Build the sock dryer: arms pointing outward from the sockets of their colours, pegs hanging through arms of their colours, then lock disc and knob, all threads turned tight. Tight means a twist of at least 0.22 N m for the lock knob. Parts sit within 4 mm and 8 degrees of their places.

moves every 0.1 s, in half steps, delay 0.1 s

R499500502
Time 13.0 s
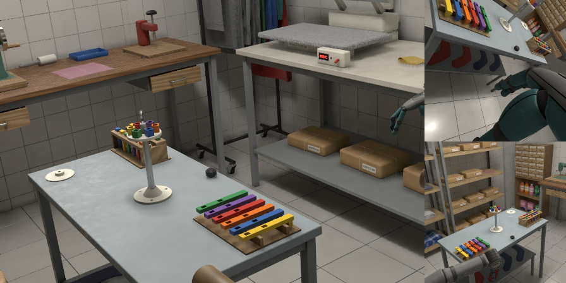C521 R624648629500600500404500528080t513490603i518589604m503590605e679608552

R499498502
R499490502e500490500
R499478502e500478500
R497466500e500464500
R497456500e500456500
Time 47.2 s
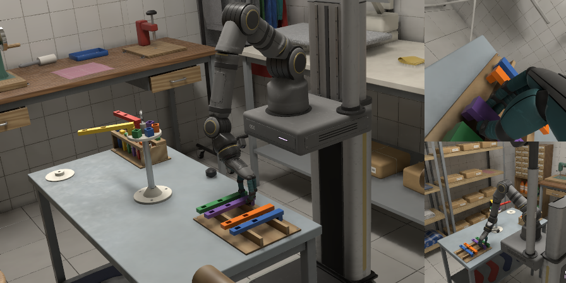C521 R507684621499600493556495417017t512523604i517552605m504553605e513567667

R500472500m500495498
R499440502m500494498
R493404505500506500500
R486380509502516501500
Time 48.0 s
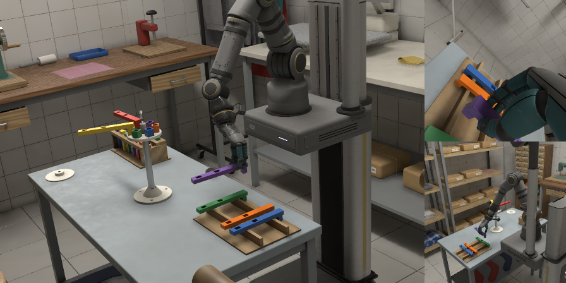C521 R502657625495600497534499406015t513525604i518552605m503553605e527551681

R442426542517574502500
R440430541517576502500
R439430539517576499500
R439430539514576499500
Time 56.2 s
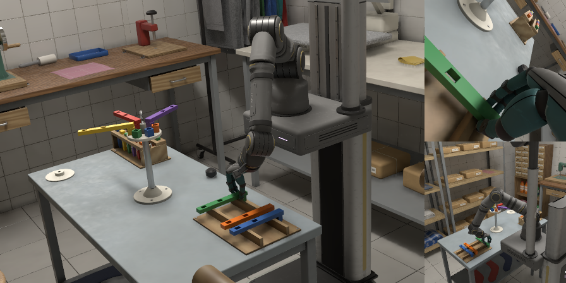C521 R501685629501600507443495582017t512524605i518553606m503553606e529576651

Rt501514496i500493497m500497498
Rt502521493i499491496m500496498
R499494502i499490496m500495498
R499474502t502520493i499488496m501493497
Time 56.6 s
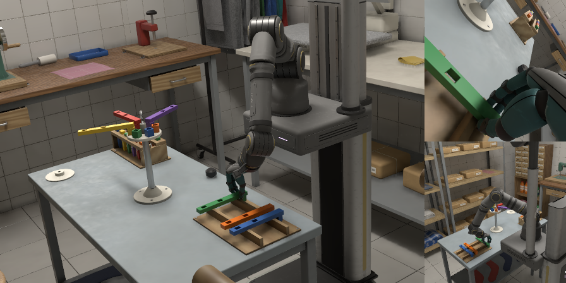C521 R501685629501600507443495582015t513525605i518553605m503553606e529576651

R499446502t502519494
R492412503
R485390505500496500500
R465380509500492500500
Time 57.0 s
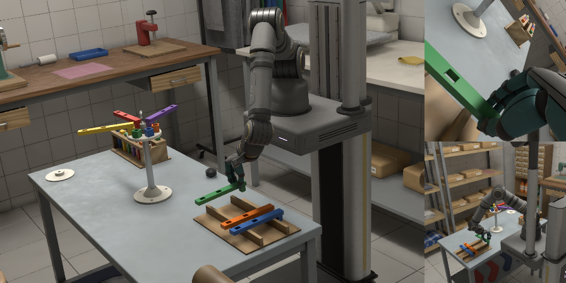C521 R500674630501600507443495582015t513525605i518552605m504553605e530571654

R447380515500488500500
R428386519499484502500
R419394522499482502500
R414398523499480502500
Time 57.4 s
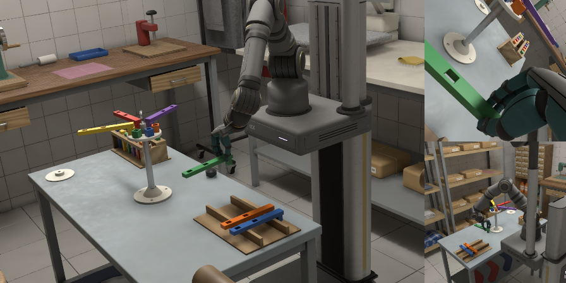C521 R491654632500600507437495577015t513525605i518552605m504553605e532559665

R411400523500480500500
R409400521502478501500
R408404523500478503500
R404408525499478502500
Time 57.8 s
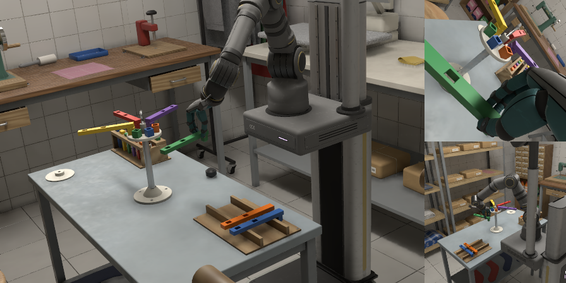C521 R475636636499600507428495569015t513525605i518552605m504553605e532553675

R400414526499478502500
R393422528499478502500
R387434529499476502500
R380454530499478502500
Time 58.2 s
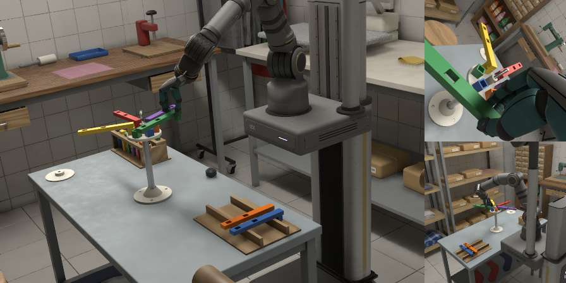C521 R458621640498600505419495559015t513525605i518552605m504553605e530551680

R374478531499478502500
R381510529499480502500
R394538527499482502500
R428558519499488502500
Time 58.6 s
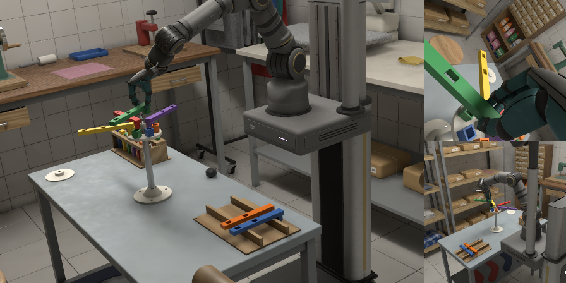C521 R437618645497600505412495548015t513525605i518552605m504553605e523553680

R460562510
R487544502
hold
hold
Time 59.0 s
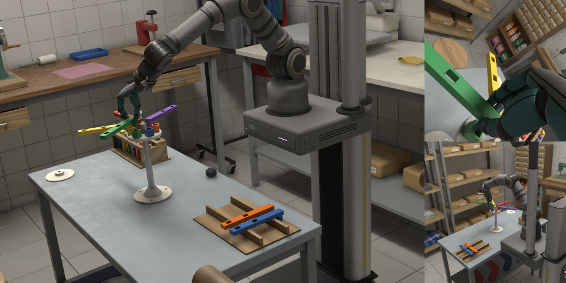C521 R429627647496600504410495544015t513525605i518552605m504553605e517557678

hold
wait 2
R499510502499500502500
R499520502497500500500
R499528502
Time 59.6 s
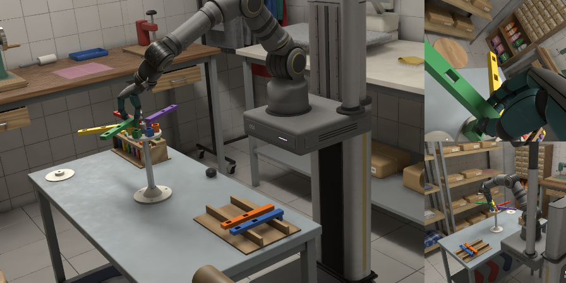C521 R429628647496600504410495544015t513525605i518552605m504553605e517557678

R499528502
R499528502
R499524502
R499516502
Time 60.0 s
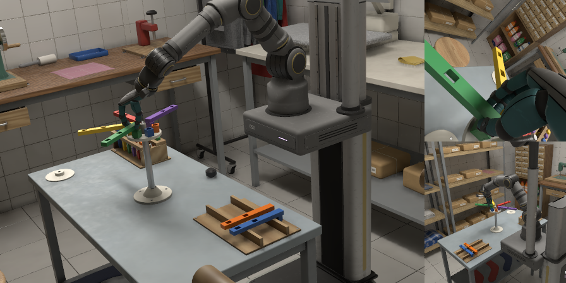C521 R429633647496600503410495544015t513525605i518552605m504553605e516558677

hold
R500502500
hold
hold
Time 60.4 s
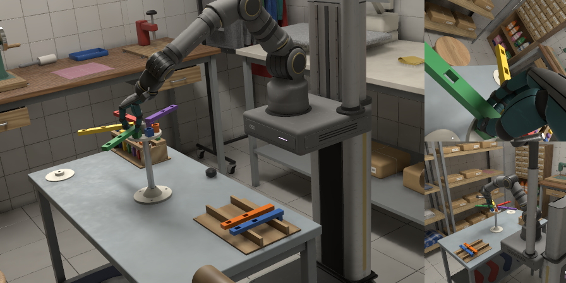C521 R429635647496600503410495544015t513525605i518552605m504553605e516559677

Rt501510497i500494498m500497499
R500500500t500499500i500499500m500499500
R500498500i500501500m500501500
R499492502t500499500i500502500m500502500
R499472502t500499500i500502500m500502500
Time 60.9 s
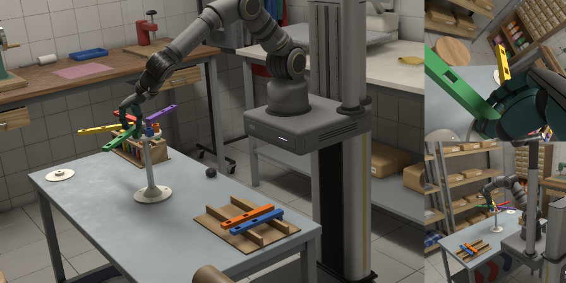C521 R429635647496600503410495544018t513523605i518554606m504554605e516559677

R502446501t500498500i500503500m500503500
R511416496500502500500t500495500i500504500m500504500
R526404488500506500500t500496500
R556438472500510500500
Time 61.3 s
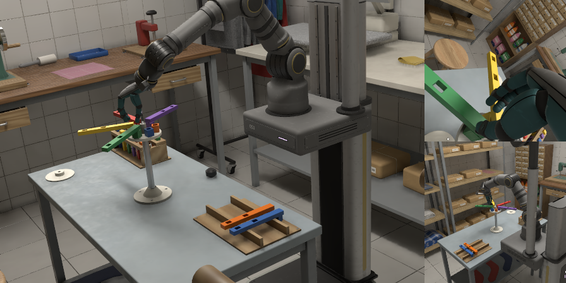C521 R430625646496600503411495545025t513520605i518558606m504558605e518557678

R588490457501516498500
R607538448501518498500
R611558446503520500500t500501500
R610566448503518500500
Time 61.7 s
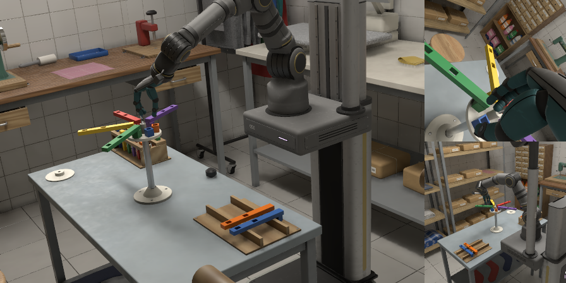C521 R445623639497600503415495553027t512519605i518559606m504559605e524554678

R610568448501518498500
R609568449501518498500
R609568449501518498500
R609568449503518497500e509524457
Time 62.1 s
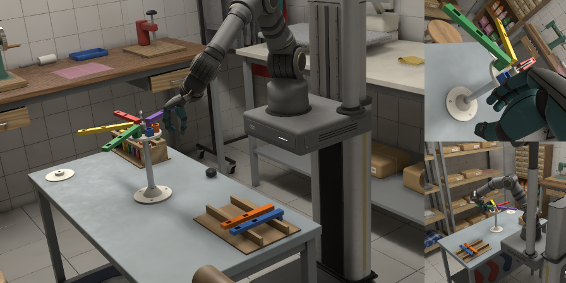C521 R467636629497600505422494563026t513520605i518559606m504559605e529556671

R609568449501518496500
R609568449500520497500
R609568449500520497500
R607568448501518498500
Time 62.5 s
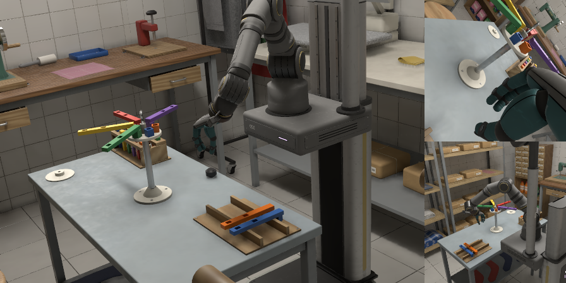C521 R487649620499600506430495571026t513520605i518559606m504559605e531561662

R607568448501518498500
R606570449501518498500
R605572451500518497500
R595580456500516497500
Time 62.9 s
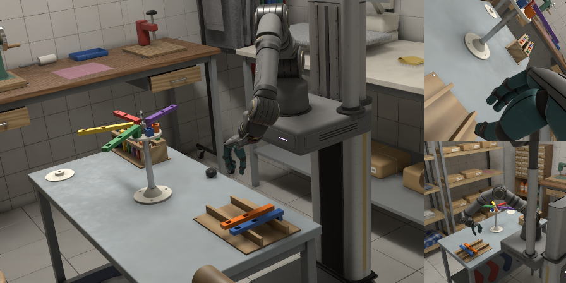C521 R504659611500600507437494578026t513520605i518559606m504559605e534568654

R581586462500514497500
R557584475
R533572487498506499500
R512544495
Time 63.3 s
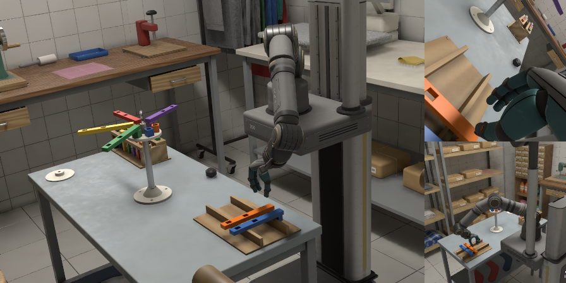C521 R517674605502600508444494582026t513520605i518559606m504559605e538581645

R503520500
hold
hold
hold
R496510499
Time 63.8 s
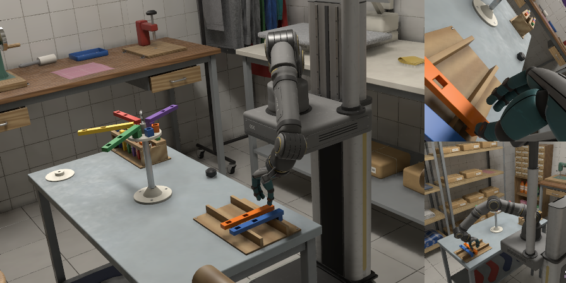C521 R518678605502600507445495583026t513520605i518559606m504559605e539585643

R494524498502498501500
R494534498
R497532500
R497520500
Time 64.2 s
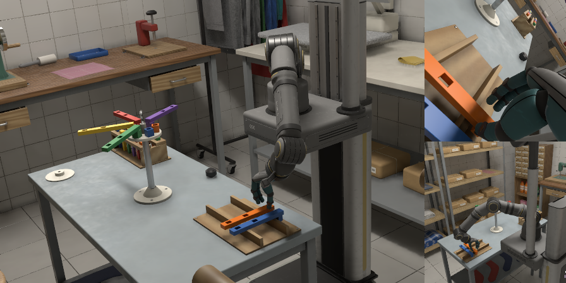C521 R518682604501600508444494583026t513520605i518559606m504559605e539588642

R499510502
hold
hold
hold
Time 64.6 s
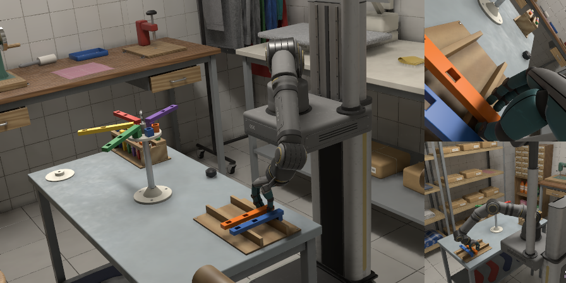C521 R518685604501600508444494583026t513520605i518559606m504559605e539590642

Rt500507500i500494500m500495500
hold
Ri500493500m500495500
Rt500502500i500495500m500494500
Rt500505499i499496499m500498500
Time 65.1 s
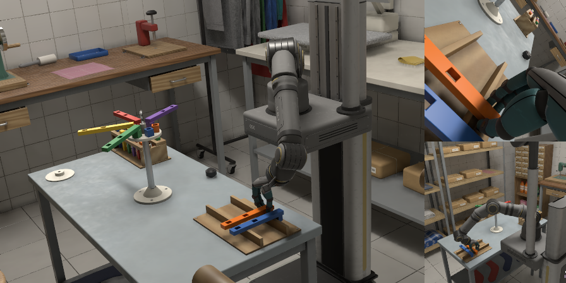C521 R518685604501600508444494583017t512524605i518554606m504555606e539590642

Rt501513496i499493497m500498498
Rt502520493i499490496m500496497
Rt502521492i500488495m500495497
R499484502i500487496m500494498
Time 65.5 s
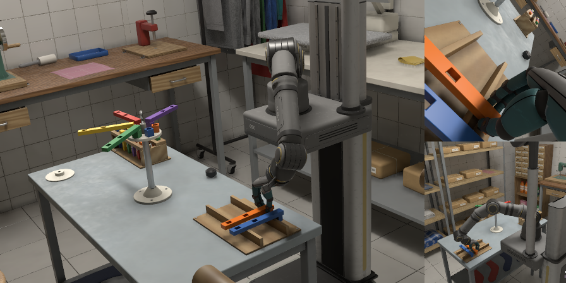C521 R518685604501600508444494583015t512526605i518553606m504554605e539590642

R499458502t502518494
R496424502498498499500m500493498e494446522
R491396508498492499500e494424534
R476386519495478496500
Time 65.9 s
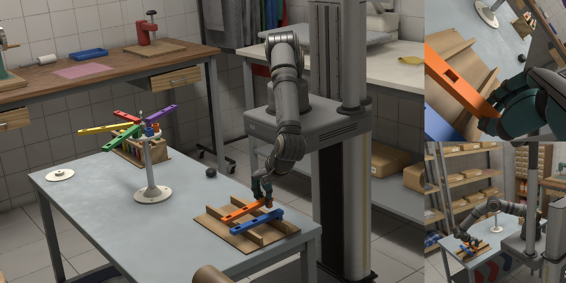C521 R517674604502600507442495582015t512526605i519553606m504554605e538582645

R458392535491458492500
R443412546485444487500
R435430552482436481500
R434446554481434476500
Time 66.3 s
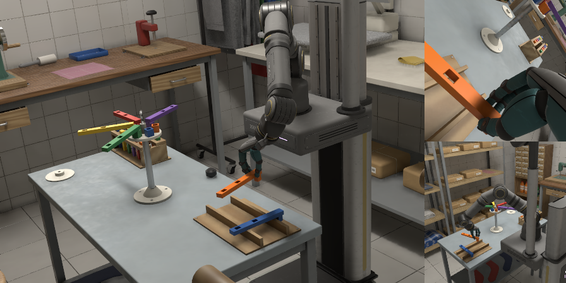C521 R511659610506600501424503565015t512526605i519553606m504554605e537567655

R433454553484432473500
R434458551488434471500
R432458550493434472500
R432458550494432473500
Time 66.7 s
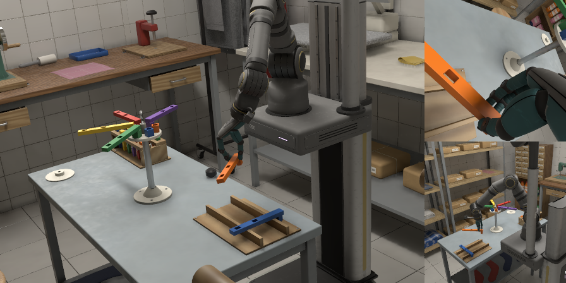C521 R500650619523597498407522529015t512526605i519553606m504554605e534553673

R431458551496430478500
R431456551498428485500
R431454551499426492500
R433454553500426500500
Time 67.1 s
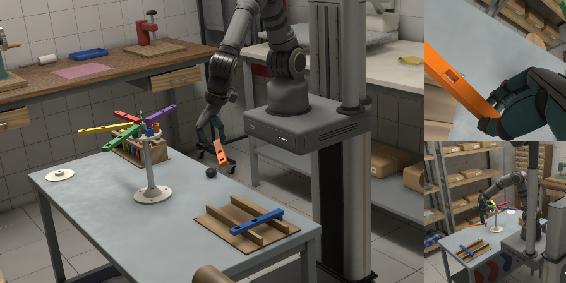C521 R488643627534594508407534489015t512526605i519553606m504554605e532549685

R435456552496426507500
R438456552492428515500
R439456551488430519500
R441456552484430521500
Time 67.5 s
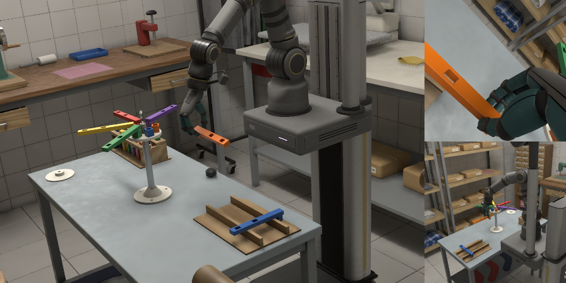C521 R477635637523596518419529449015t512526605i519553606m504554605e534546693

R442458553480432520500
R441460555476432519500
R440460553474432517500t503519493
R438460552474430514500
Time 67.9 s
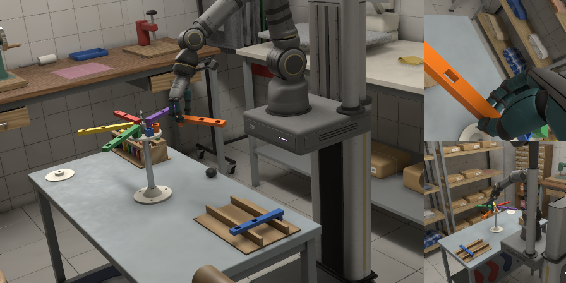C521 R465627647504599509448510415015t512526605i519553606m504554605e537545699

R435460552475430510500
R434470551479430506500
R434486551485430502500
R445510545492440501500
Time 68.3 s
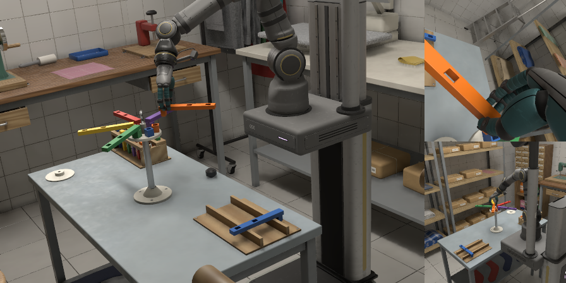C521 R455622655498600497483497402015t513526605i519553606m504554605e530546700

R462536531494458500500
R481542515497478500500
R493530505500492500500
hold
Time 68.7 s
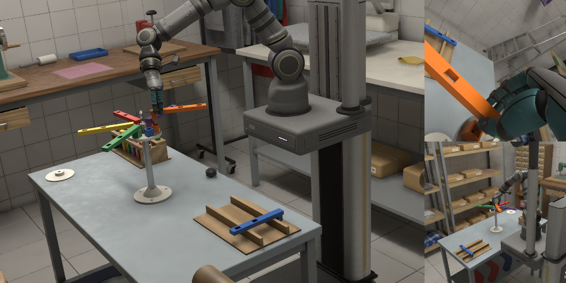C521 R448627660499600493507493400015t513526605i519553606m504554605e516552701

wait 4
R500500500
R501500498
hold
hold
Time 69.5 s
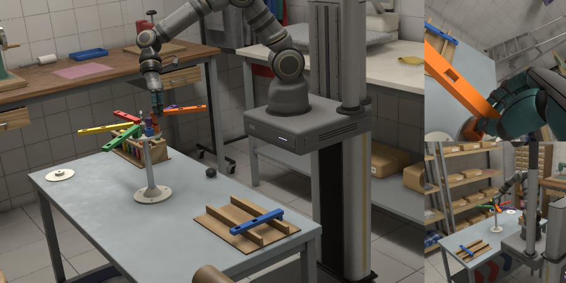C521 R448628660499600494507494400015t513526605i519553606m504554605e515553701

hold
hold
R499510502497502500500
R497518503497506500500
R497526503
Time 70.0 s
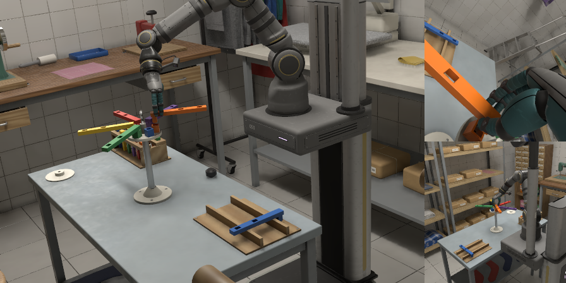C521 R448628659499600494507494400015t513526605i519553606m504554605e515553701

R499528502
R500528500
R500524500t503518494i498487495
R500516500
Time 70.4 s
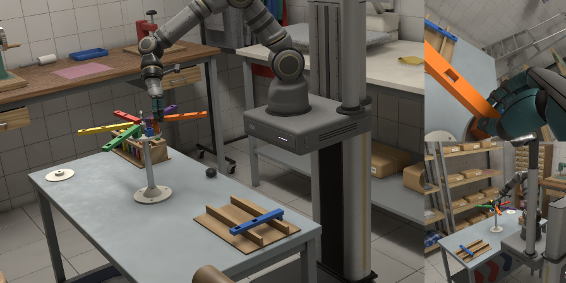C521 R448633660498600493504493400015t513526605i519553606m504554605e514553701

hold
hold
hold
Rt501509497i500493498m500497499
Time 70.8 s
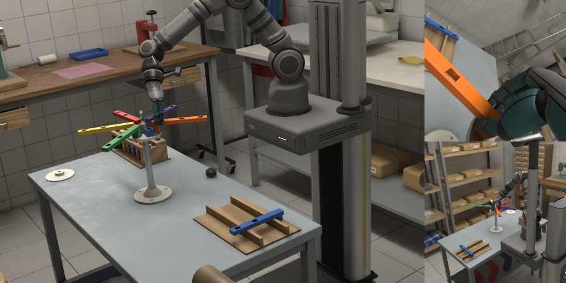C521 R448635660498600493504493400015t513526605i517553606m504554605e513554701

R499500502t500499500i501500500m500499500
R499498502i500501500m500501500
R499492502t500499500i500502500m500502500
R499470502t500499500i499502500m500503500
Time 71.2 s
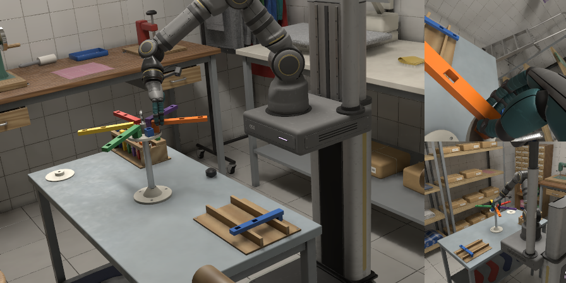C521 R448635660499600493505493400018t513524605i518555606m504555606e513554701

R500444497500502500500t500498500i500503500m500503500
R509414489500510500500t500495500i500504500m500505500
R523404480503524500500t500496500m500502500
R544436462507544501500
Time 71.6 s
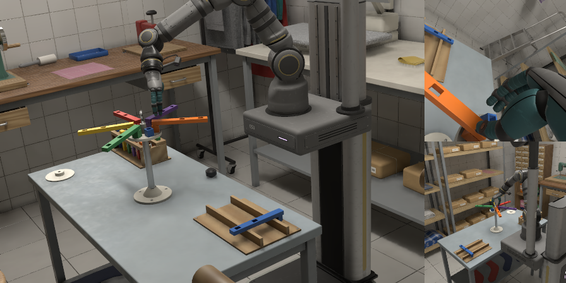C521 R449624659498600493501493400025t513521605i517558606m504559606e517552701

R563482446514560499500
R572526436521570494500
R572542436525572490500
R568550438527572487500
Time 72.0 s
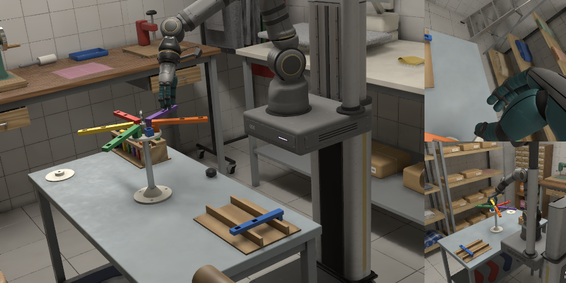C521 R460621650499600503466503406027t512519605i517559606m504559606e533546700

R567550436527570484500
R565552435527572481500
R564552436523572480500
R565554438519576482500
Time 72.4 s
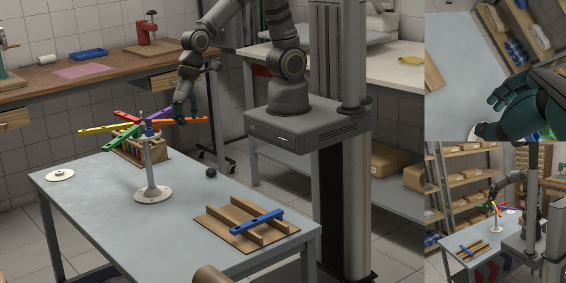C521 R473630639514597518432522430027t512519605i517559606m504559606e537545697

R567554439513576482500
R571556437508578488500
R574556437502578494500
R575556438500580506500
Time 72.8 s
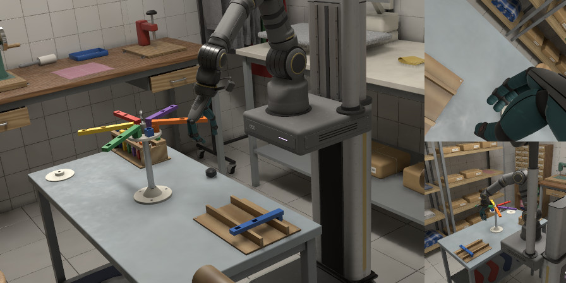C521 R485640628531594515411534469027t512519605i517559606m504559606e532547689

R577556440499578513500
R577554440501576523500
R577552440502574528500
R577552440506574532500
